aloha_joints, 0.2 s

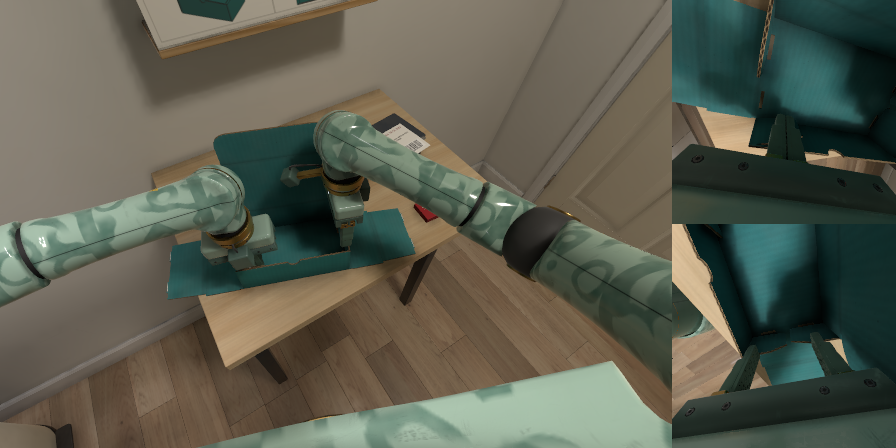R joints 50 16 -56 87 90 -126 5, 470 -87 77, 1 0 -100, 100 4 1, 71. L joints 64 27 -86 96 91 -92 98, 425 81 47, 1 -10 -99, 4 -99 10, 0. Torso joints 390. Base. Head -10 55. Camera 116 -13 596, 56 -10 -82, -18 -98 0
[1.122, 0.475, -1.508, 1.668, 1.588, -1.601, 1.719, 0.00, 0.877, 0.278, -0.979, 1.511, 1.566, -2.198, 0.086, 0.64, 0.390, 0.000, 0.000, 0.000, -0.182, 0.966]

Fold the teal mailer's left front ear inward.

[1.120, 0.469, -1.511, 1.673, 1.586, -1.603, 1.730, 0.05, 0.843, 0.281, -0.975, 1.514, 1.483, -2.138, 0.047, 0.63, 0.389, 0.000, 0.000, 0.001, -0.184, 0.965]
